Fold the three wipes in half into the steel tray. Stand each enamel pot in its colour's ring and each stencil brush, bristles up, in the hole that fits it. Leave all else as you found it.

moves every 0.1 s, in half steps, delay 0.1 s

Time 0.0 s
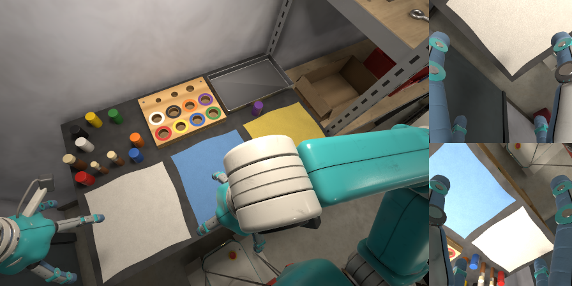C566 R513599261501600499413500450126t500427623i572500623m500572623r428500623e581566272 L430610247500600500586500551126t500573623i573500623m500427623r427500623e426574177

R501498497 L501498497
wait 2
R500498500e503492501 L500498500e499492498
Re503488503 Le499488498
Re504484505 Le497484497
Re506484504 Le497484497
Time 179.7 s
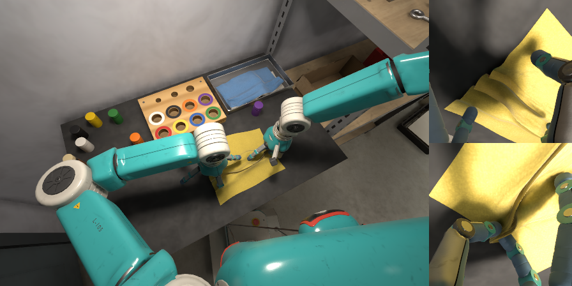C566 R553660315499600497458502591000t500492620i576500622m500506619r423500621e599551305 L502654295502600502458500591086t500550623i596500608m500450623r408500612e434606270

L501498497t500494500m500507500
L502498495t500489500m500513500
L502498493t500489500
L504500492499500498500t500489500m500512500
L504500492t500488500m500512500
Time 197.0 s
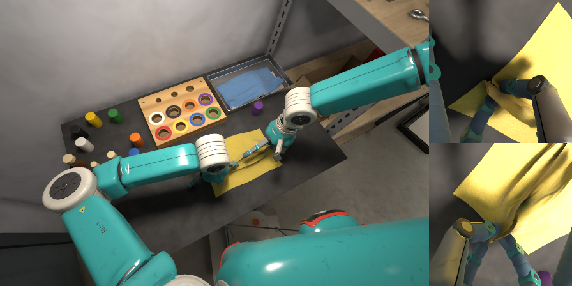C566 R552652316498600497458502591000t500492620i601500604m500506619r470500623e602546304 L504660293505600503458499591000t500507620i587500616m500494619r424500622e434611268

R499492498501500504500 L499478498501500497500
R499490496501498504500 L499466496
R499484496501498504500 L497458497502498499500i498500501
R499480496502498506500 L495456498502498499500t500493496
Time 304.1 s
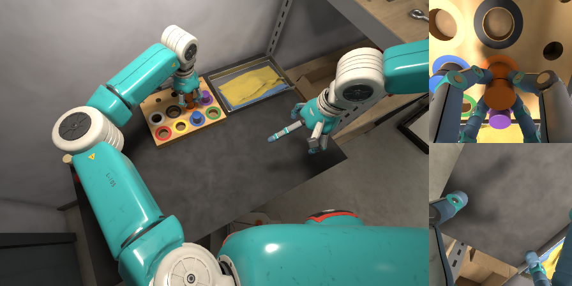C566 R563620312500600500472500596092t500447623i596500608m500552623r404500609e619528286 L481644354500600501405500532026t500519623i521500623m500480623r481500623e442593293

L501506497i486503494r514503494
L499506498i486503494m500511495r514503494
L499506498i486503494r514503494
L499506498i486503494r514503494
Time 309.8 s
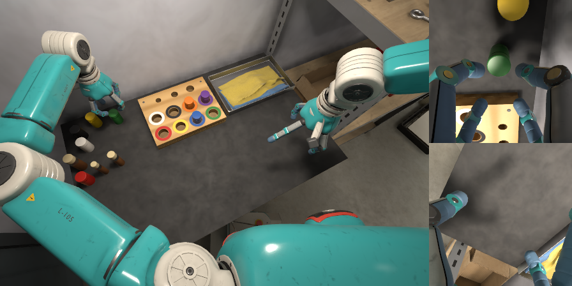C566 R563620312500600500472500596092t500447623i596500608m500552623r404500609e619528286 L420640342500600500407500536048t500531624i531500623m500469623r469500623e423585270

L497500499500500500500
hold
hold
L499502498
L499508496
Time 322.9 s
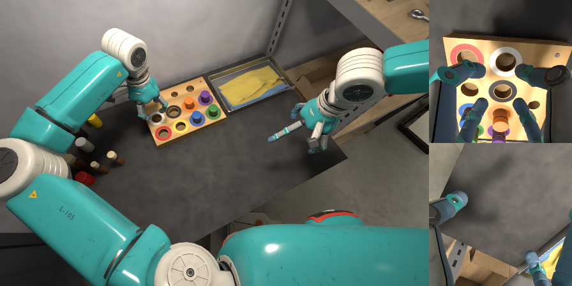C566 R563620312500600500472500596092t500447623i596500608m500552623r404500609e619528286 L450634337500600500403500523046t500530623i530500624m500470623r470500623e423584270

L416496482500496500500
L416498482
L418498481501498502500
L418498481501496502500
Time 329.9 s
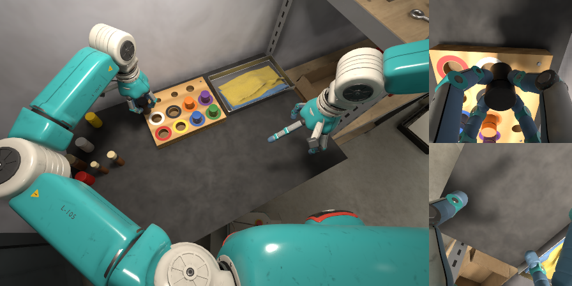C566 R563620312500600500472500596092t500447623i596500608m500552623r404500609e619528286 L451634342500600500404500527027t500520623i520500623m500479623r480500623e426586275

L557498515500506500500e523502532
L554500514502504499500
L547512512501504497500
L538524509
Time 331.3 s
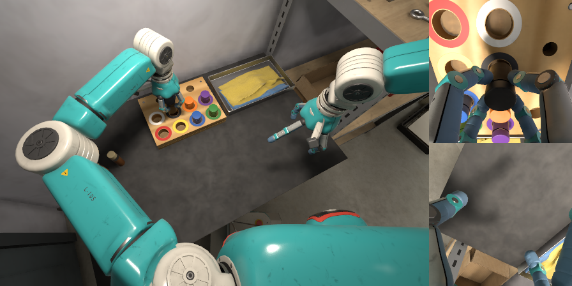C566 R563620312500600500472500596092t500447623i596500608m500552623r404500609e619527286 L467641347500600500405500532027t500520623i520500623m500479623r480500623e433590283

L502506499m501509496
L501504497m501509496
L501502497m501509496
L499502498m501509496r508501497
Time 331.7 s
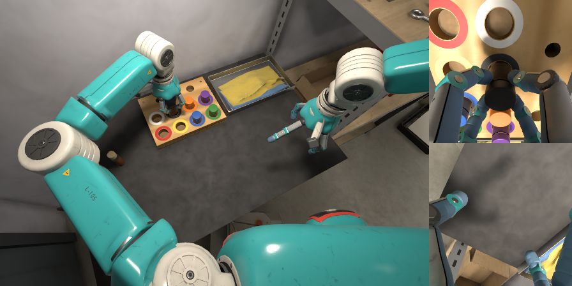C566 R563620312500600500472500596092t500447623i596500608m500552623r404500609e619527286 L467643347500600500405500532027t500520623i520500623m500480623r480500623e433591283

L499502498m501509496r508501497
L499502498m501509496r508501497
L499502498m501509496r508501497
L499504498t500493497m501509496r508501497
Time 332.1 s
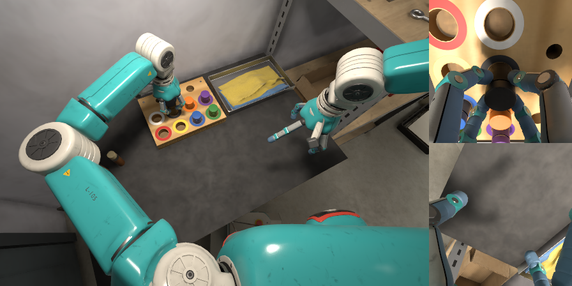C566 R563620312500600500472500596092t500447623i596500608m500552623r404500609e619527286 L467644347500600500405500532027t500520623i520500623m500480623r480500623e433592283

L501506497i490501496m501509497r508501497
L501506497i490501496m501509497r508501497
L500506500m502509496r508501497
L500506500m502509496r508501497
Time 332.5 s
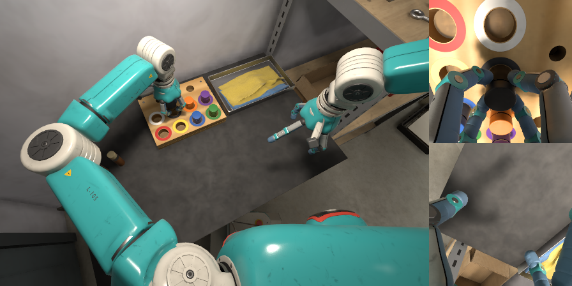C566 R563620312500600500472500596092t500447623i596500608m500552623r404500609e619527286 L467646347500600500405500532027t500520623i520500623m500479623r479500623e433593283

L499506498m502509496r508501497
L499504498i490501495m502509496r507501497
L499502498i490501495m502509496r507501497
L499502498m502509496r508501497
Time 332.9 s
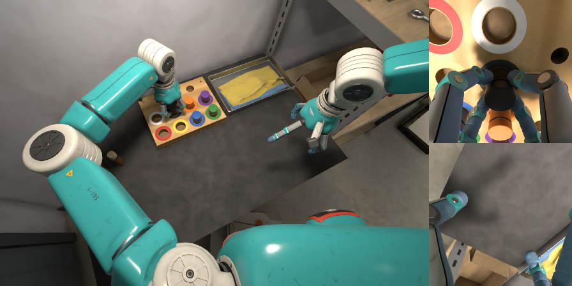C566 R563620312500600500472500596092t500447623i596500608m500552623r404500609e619527286 L467648347500600500405500532027t500520623i520500623m500479623r479500623e433593283

L501502497i490501496m502509497r508501497
L501500497i490501496m502509497r508501497
L499500498i490501496m502509497r508501497
L499500498i490501496m502509496r508501497
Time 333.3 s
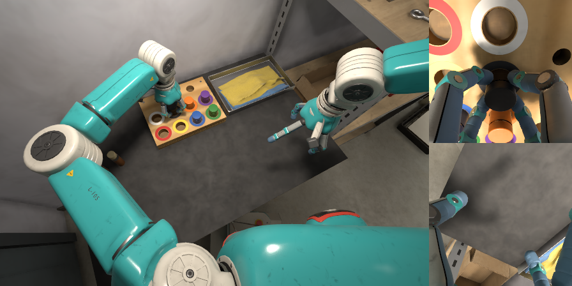C566 R563620312500600500472500596092t500447623i596500608m500552623r404500609e619527286 L467649347500600500405500532027t500520623i520500623m500479623r479500623e433594283

L499500498i490501496m502509496r508501497
Li490501496m502509496r508501497
Li490501496m502509497r508501497
Li490501496m502509497r508501497
Li490501496m502509497r508501497
Lt500495498i492501497m501507498r506501498
Lt500498499i497500499m500502499r502500499
Lt500501500i501500500m500499500r499500500
Lt500502500i502500500m500498500r498500500
Lt500503500i503500500m500497500r497500500
Lt500504500i504500500m500496500r496500500
Lt500509500i509500500m500492500r492500500
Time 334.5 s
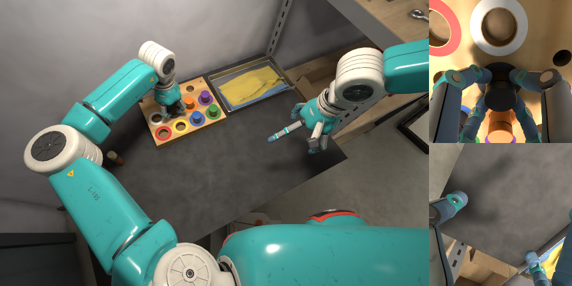C566 R563620312500600500472500596092t500447623i596500608m500552623r404500609e619527286 L467649347500600500405500532034t500523623i523500623m500476623r476500623e433594283

hold
hold
hold
hold
hold
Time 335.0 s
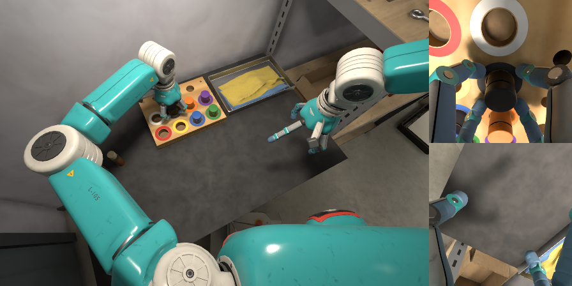C566 R563620312500600500472500596092t500447623i596500608m500552623r404500609e619527286 L467649347500600500405500532048t500531623i531500623m500469623r469500623e433594283

L502486499
L501472497
L499460498
L495452498
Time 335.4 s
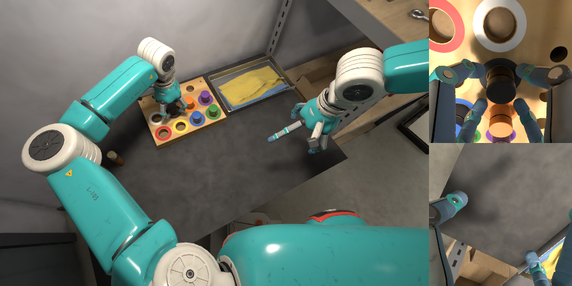C566 R563620312500600500472500596092t500447623i596500608m500552623r404500609e619527286 L467644347500600500405500532048t500531623i531500623m500469623r469500623e433592283

L479450495
L459456492501502502500
L443470491503500501500
L440488488
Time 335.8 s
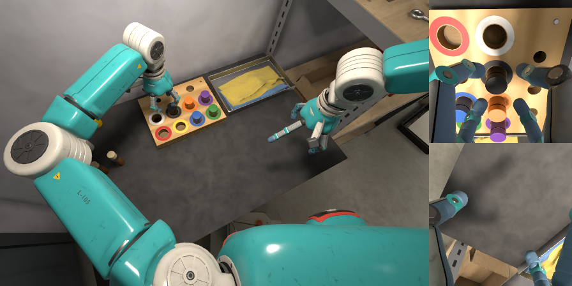C566 R563620312500600500472500596092t500447623i596500608m500552623r404500609e619527286 L459636346500600501405499532048t500531623i531500623m500469623r469500623e429587280

L436498488
L434498488501500502500
L432498489
L429498488503500501500
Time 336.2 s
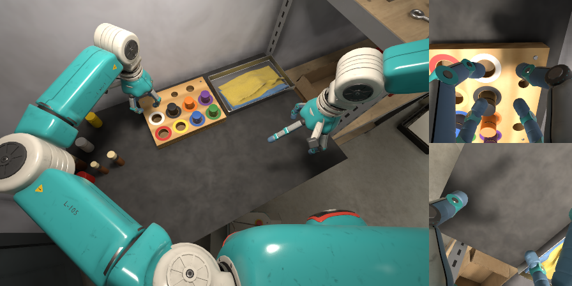C566 R563620312500600500472500596092t500447623i596500608m500552623r404500609e619527286 L445636343499600501405499532048t500531623i531500623m500469623r469500623e425585273

L429498488
L429498488
L429498488501500502500
L429498488
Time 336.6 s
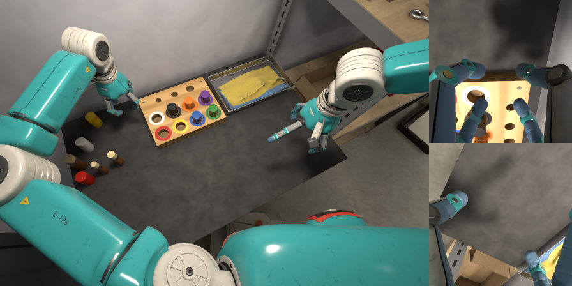C566 R563620312500600500472500596092t500447623i596500608m500552623r404500609e619527286 L429636341499600502405498532048t500531623i531500623m500469623r469500623e422583268

L429498488503500501500
L431500487
L434500488
L436500490501500502500
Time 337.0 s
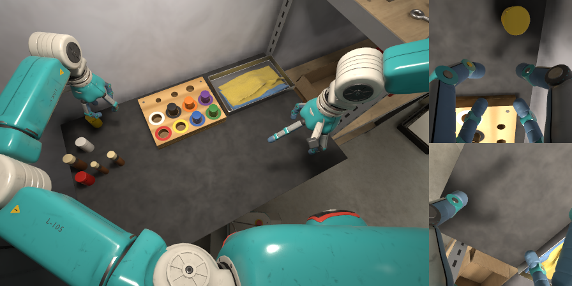C566 R563620312500600500472500596092t500447623i596500608m500552623r404500609e619527286 L414636339498600503405497532048t500531623i531500623m500469623r469500623e420583265

L445508491
L452516490503500501500
L466518494
L477512496
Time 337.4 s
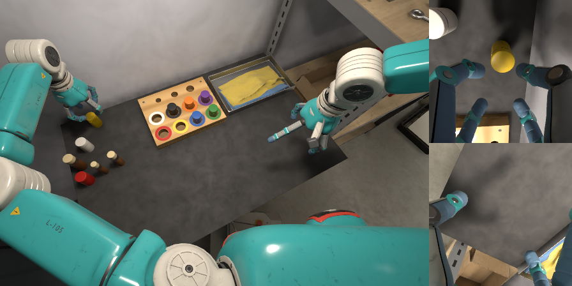C566 R563620312500600500472500596092t500447623i596500608m500552623r404500609e619527286 L403639337498600504405497532048t500531623i531500623m500469623r469500623e420584264

L489506498
hold
L501498497
hold
hold
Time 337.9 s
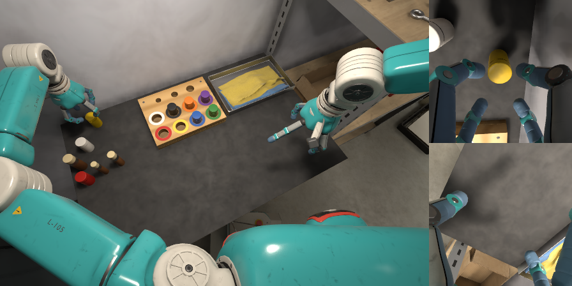C566 R563620312500600500472500596092t500447623i596500608m500552623r404500609e619527286 L402640337498600505405496532048t500531623i531500623m500469623r469500623e420584264

L499502498
L499506498
L499514498
L499520498
L500524500
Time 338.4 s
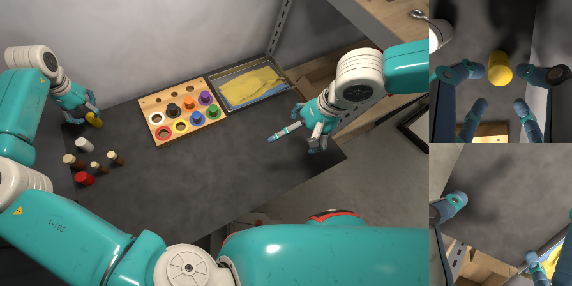C566 R563620312500600500472500596092t500447623i596500608m500552623r404500609e619527286 L402643337498600504405496532048t500531623i531500623m500469623r469500623e420586264

L500524500
L499524498
L499520498
L499514498
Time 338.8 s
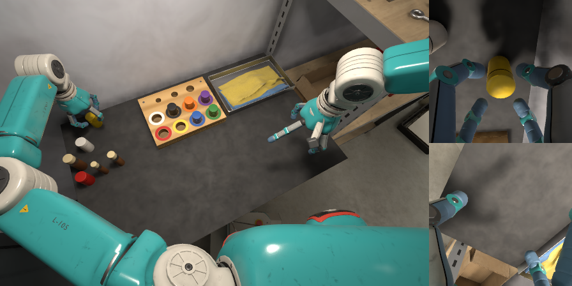C566 R563620312500600500472500596092t500447623i596500608m500552623r404500609e619527286 L401649337498600504405496532048t500531623i531500623m500469623r469500623e420588265

L500510500
hold
hold
hold
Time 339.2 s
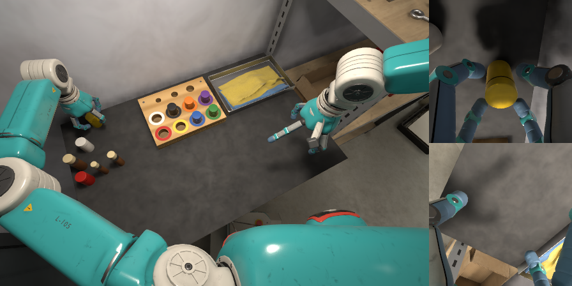C566 R563620312500600500472500596092t500447623i596500608m500552623r404500609e619527286 L401651337498600504405496532048t500531623i531500623m500469623r469500623e421589265

L501496497t500495500i495500500m500505500r504500500
hold
Lt500495500m500505500r504500500
Lt500495500i495500500m500505500r504500500
Lt500495500i495500500m500505500r504500500
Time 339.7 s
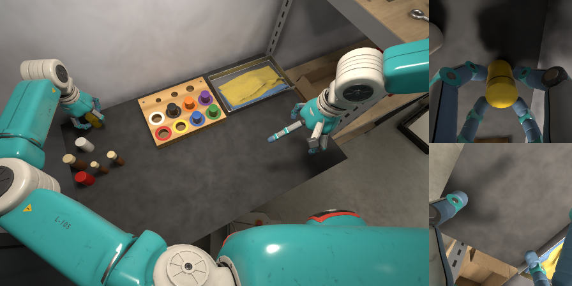C566 R563620312500600500472500596092t500447623i596500608m500552623r404500609e619527286 L402651337498600505405496532038t500526623i526500623m500474623r473500623e420589265

Lt500495500m500505500r504500500
Lt500495500i495500500m500505500r504500500
Lt500495500i495500500m500505500r504500500
Lt500500499i499500500m500501500r504500500
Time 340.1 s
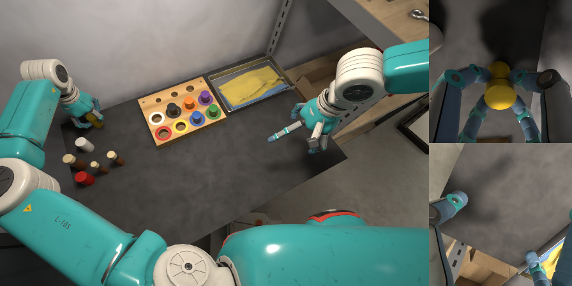C566 R563620312500600500472500596092t500447623i596500608m500552623r404500609e619527286 L402651337498600505405496532029t500521624i522500624m500479624r478500623e420589265

Lt500501499r504500500
Li501500499m500500499r502500500
Lt500494498i493500497m500507497r504500498
Lt500490497i487500495m500512495r509500496
Li488500496
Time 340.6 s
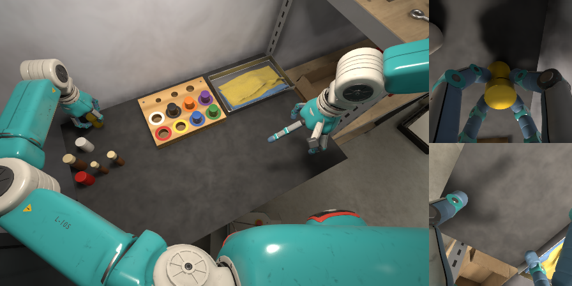C566 R563620312500600500472500596092t500447623i596500608m500552623r404500609e619527286 L402651337498600504405496532028t500521623i522500623m500479623r480500623e420589265

hold
hold
L499486498t500493497
L499472498
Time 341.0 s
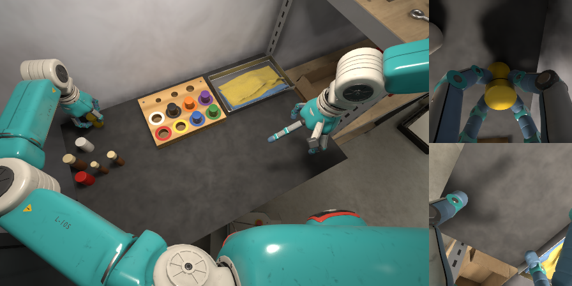C566 R563620312500600500472500596092t500447623i596500608m500552623r404500609e619527286 L402651337498600504405496532027t500520623i521500623m500479623r480500623e420589265

L500458500
L502452499
L509448496
L522450496t500492497i488500496m499513496r510500496
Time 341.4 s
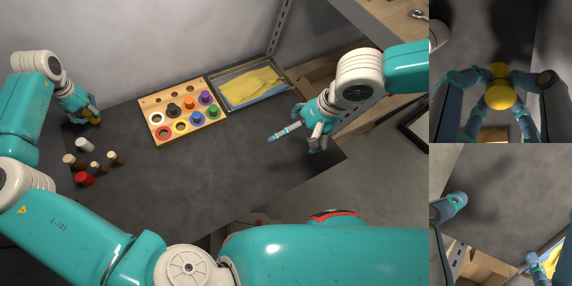C566 R563620312500600500472500596092t500447623i596500608m500552623r404500609e619527286 L402641337498600505405496532027t500520623i521500623m500480623r480500623e420584264

L541464495t500491496i487500494m499514494r511500495
L554478495t500490496i486500494m499515494r512500495
L560490495
L562496494
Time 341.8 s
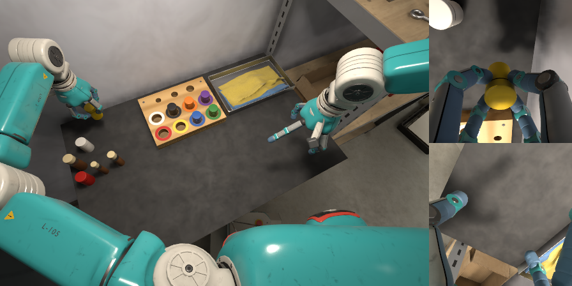C566 R563620312500600500472500596092t500447623i596500608m500552623r404500609e619527286 L411636336497600505405496532026t500520623i521500623m500480623r480500623e419581262

L564498493
L564496495t500492497i490499496m499511496r508499497
L564496495i490499496m499511496r508499497
L566498494i490499496m499511496r508499497
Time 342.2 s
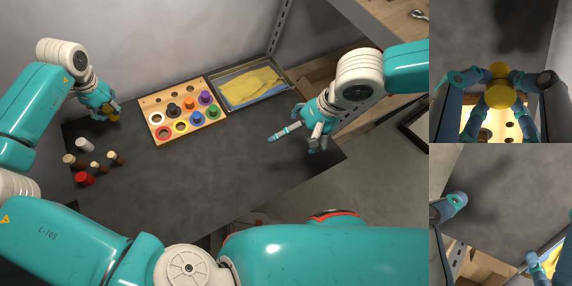C566 R563620312500600500472500596092t500447623i596500608m500552623r404500609e619527286 L425636336497600505405496532027t500520623i521500623m500480624r480500623e419581261

L566498494498502501500i490499496m499511495r508499497
L566496494
L566496494499500498500i490499496m499511495r508499497
L566498494i490499496m499511496r508499497
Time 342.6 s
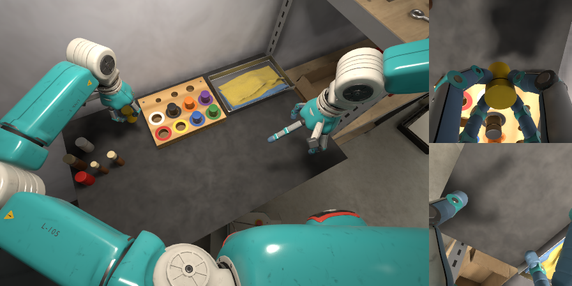C566 R563620312500600500472500596092t500447623i596500608m500552623r404500609e619527286 L440636335497600504406496533027t500520623i521500623m500480623r480500623e420582264

L566498493i490499496m499511496r508499497
L566498493i490499496m498511496r508499497
L566498494i490499496m498511495r508499497
L563498496i490499496m498511495r508499497
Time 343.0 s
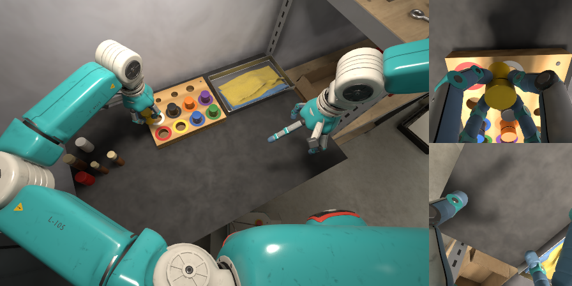C566 R563620312500600500472500596092t500447623i596500608m500552623r404500609e619527286 L454636333497600504405496532027t500520623i521500623m500480624r480500623e422584268

L562498494i490499496m498511495r508499497
L560500495i490499496m498511495r508499496
L554506495i490499496m498511495r508499496
L543514495i490499496m498511495r508499496
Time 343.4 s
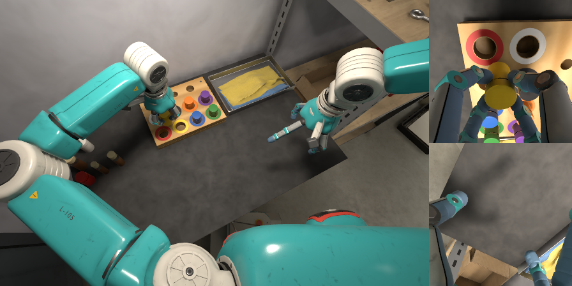C566 R563620312500600500472500596092t500447623i596500608m500552623r404500609e619527286 L468637333498600504405496532027t500520623i521500623m500480623r480500623e425587274

L533514496i490499496m498511495r508499497
L523510498i490499496m498511495r508499497
L512504498i490499496m498511495r508499497
Li490499496m498511495r508499497
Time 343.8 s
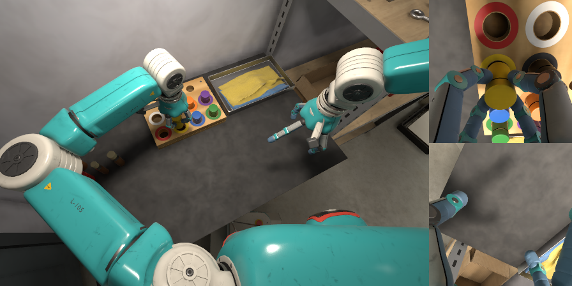C566 R563620312500600500472500596092t500447623i596500608m500552623r404500609e619527286 L474640332498600504405496532027t500520623i521500623m500480623r480500623e427590277

Li490499496m498511495r508499497
Li490499496m498511495r508499497
Li490499496m498511495r508499497
L500500500i490499496m498511496r508499497
L500504500i490499496m498511496r508499497
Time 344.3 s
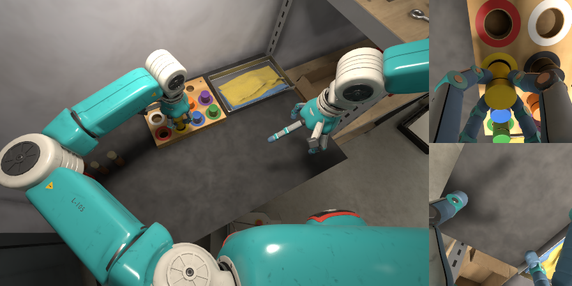C566 R563620312500600500472500596092t500447623i596500608m500552623r404500609e619527286 L474641332498600504405496532027t500520623i521500623m500480623r480500623e427590277

L500504500i490499496m498511496r508499497
L500504500i491499496m498512495r508499497
Li491499496m498512495r508499497
L501502497i491499496m498512495r508499497
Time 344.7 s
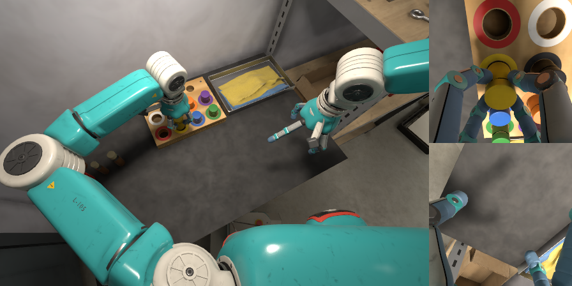C566 R563620312500600500472500596092t500447623i596500608m500552623r404500609e619527286 L474642333498600504405496532027t500520623i521500623m500480623r480500623e428591277

L501502497i490499496m498512495r508499497
L499502498i490499496m498512495r508499497
L500502500i490499496m498512495r508499497
L500502500i491499496m498512495r508499497
